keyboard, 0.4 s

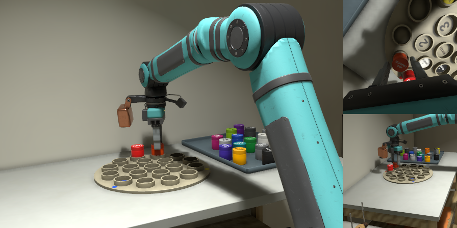R -57 305 1228, 0 100 0, -6 0 -100, 52. Camera 362, -1 17 99, 100 5 0

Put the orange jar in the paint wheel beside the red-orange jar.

> d72 r27 w8 z8
